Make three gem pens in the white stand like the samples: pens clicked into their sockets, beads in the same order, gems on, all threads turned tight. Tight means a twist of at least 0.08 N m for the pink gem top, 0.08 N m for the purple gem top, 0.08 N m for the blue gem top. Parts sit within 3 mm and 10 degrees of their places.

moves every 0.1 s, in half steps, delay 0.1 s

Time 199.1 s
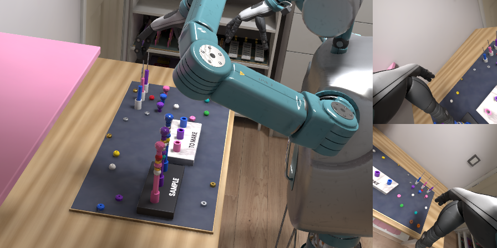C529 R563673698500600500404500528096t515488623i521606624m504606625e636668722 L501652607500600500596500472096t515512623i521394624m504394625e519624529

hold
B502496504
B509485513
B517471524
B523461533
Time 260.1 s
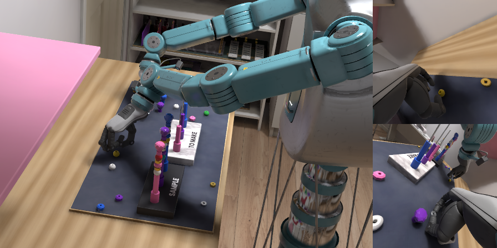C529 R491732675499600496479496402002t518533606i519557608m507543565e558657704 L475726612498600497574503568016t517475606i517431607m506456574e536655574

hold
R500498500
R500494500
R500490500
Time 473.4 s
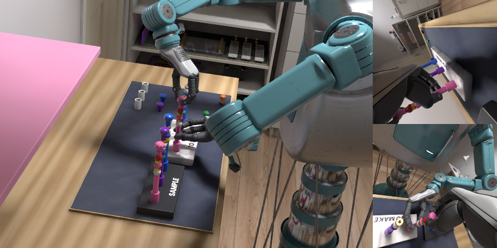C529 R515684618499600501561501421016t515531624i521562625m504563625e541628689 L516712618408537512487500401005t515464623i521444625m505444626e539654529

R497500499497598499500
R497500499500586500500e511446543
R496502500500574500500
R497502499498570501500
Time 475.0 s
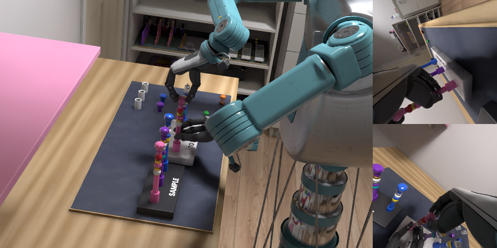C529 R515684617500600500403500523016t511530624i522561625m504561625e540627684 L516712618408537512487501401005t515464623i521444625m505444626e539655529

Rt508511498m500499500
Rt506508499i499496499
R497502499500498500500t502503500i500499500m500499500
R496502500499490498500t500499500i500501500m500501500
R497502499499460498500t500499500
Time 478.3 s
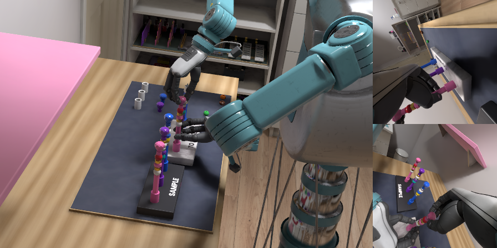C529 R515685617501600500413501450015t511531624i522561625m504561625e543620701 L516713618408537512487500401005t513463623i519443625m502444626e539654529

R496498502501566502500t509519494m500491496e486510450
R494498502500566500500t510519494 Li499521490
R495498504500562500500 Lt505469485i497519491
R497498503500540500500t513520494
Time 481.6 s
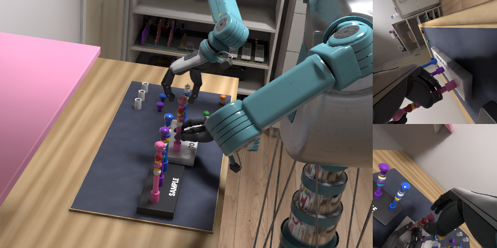C529 R514684617500600500401500513035t515522624i521572626m504572626e540623686 L516712617408537512488501401005t515464623i523443625m505444626e539654529

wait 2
L502502499
L503496501
L503496501
hold
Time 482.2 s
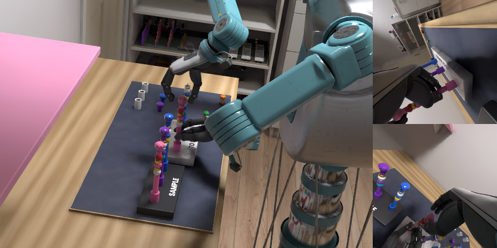C529 R514684617500600500401500513035t515522624i521572626m504572626e540623686 L516712617408538511488500401005t515464623i523443625m506444626e538654529

hold
R500478504500496500500 L503502501t501484494i497511496m499506497
R498458512500488500500 L503504501t499500500i500501500m500501500
R493464540500478500500 L503504501t500501500i500499500m500499500
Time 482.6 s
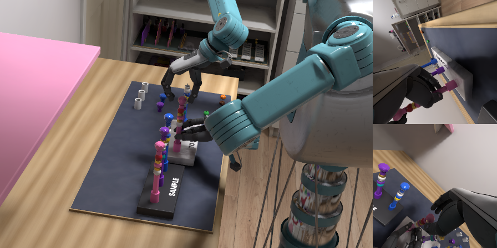C529 R514683617500600501401500511035t515522624i521572626m504572626e540622687 L516712617408538511488500401005t516464623i523443625m505444626e538654529

R487484568500468500500 Lt501501500i501499500m501499500
R483500585500462500500e539488610 Lt501501499i501498499m501498499
R483508585498460501500e549490608 Lt501502499i501497499m500497499
R484520582500462500500e553500597 Lt501508500i500492500m500490499
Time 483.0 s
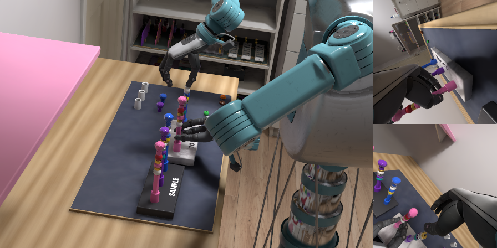C529 R512678630500600501400500490035t515522624i521572626m504572626e545618704 L517713618408538512487500401010t515467624i523441625m506442627e539654529

R485530580499462498500e555506586 L504500500t500511501i498491501m499490500
R484540576499462498500e554508573 L518496497t500507501m499493500
R483546574500462500500e551508561 L535492496t499502501i498497500
R486550571500462500500e543504547 L545490510
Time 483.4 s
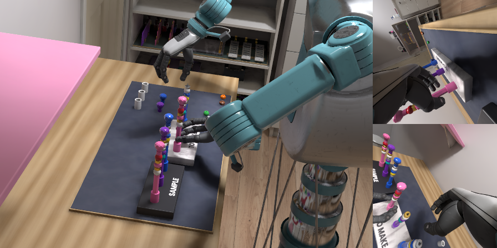C529 R508684646500600500407500463035t515522624i521572626m504572626e556619723 L518712617408538512487500401028t515476624i522433626m505432626e539655529

R488554570500460500500 L544492527
R486556571500460500500 L530496552t500499500m499500500e496522549
R485556569500460500500 L517500567500502500500e494520565
R486552566500464500500 L507500564e496516558
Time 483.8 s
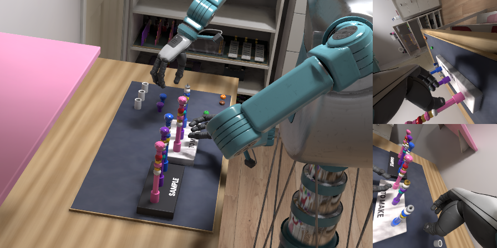C529 R506695661501600500421501438035t515522624i521572626m504572626e564619731 L527711623408538512487500401028t515475624i521432625m505432626e539659534

R485548563501466502500 L505500548e499514544
R486550560501464502500 L503500529
R488556559500462500500
R493556546500468500500
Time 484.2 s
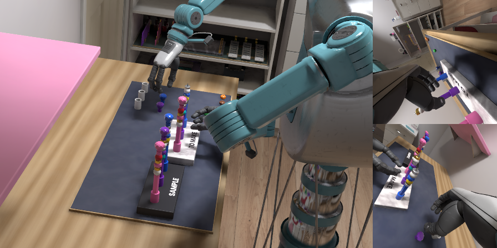C529 R503706675500600500439500420035t515522624i521572626m504572626e566623732 L528711633408538512487500401028t515475624i521432625m504432626e539662544

R495548526500478500500
R499532509501488502500
L500500500
R499502498
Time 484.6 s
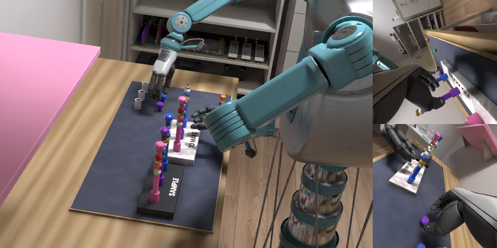C529 R502716682500600500454500411035t515522624i521572626m504572626e567634731 L528711634408538512487500401028t515475624i521432625m504432626e539662544

R499500498500500500500
hold
R500504500 L496502500
R498518501 L484506502
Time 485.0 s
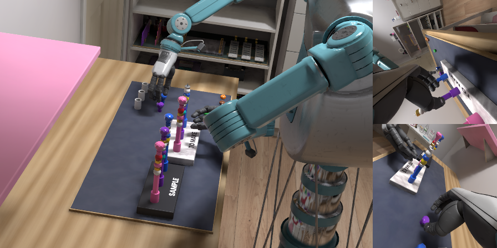C529 R502716682500600500454500411035t515522624i521572626m504572626e567634731 L528711634408538513486500401028t515475624i521432625m504432626e539662544

R498532501 L471508503500498500500
R500536500 L469506504
R500530500 L471504503
L473502503
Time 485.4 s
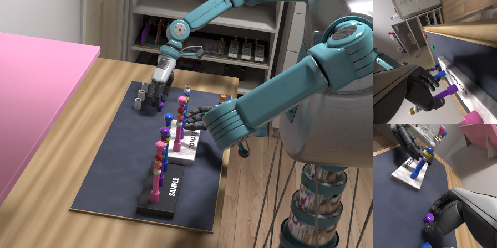C529 R501722682500600500454500411035t515522624i521572626m504572626e566638729 L522712634408538512487500401028t515475624i521432625m504432626e538661544

R500504500 L477500501e493488503
L487498501
hold
hold
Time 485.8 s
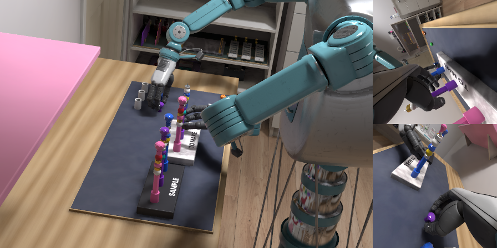C529 R501724682500600500454500411035t515522624i521572626m504572626e566639728 L519712635408538512487500401028t515475624i521432625m504432626e537659544

hold
hold
hold
R502500499
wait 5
Rt500505500i500494500m500494500 Lt500495500i500504500m500506499
hold
